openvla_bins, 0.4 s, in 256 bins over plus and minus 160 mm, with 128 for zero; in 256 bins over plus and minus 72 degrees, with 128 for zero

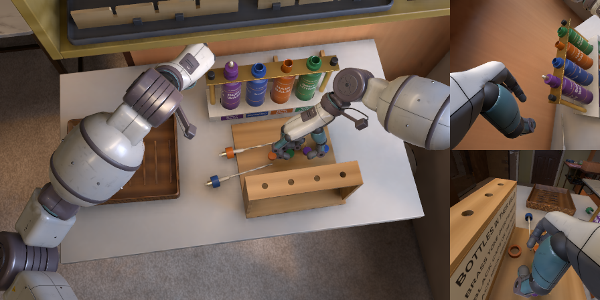R 198 21 1182, 1 71 71, -100 4 -3, 26, tips 24 26 134, 25 90 135, 9 54 92. L -85 -191 1018, -21 -11 97, -67 74 -6, 24, tips 22 -27 153, 22 -89 155, 9 -55 93. Base. Camera 1195, 0 -34 -94

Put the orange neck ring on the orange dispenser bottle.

99 150 141 122 127 119 59 127 127 128 128 129 129 128 128 128 67 164 130 116 152 118 54 128 128 128 128 128 128 128 128 128 128 128 128
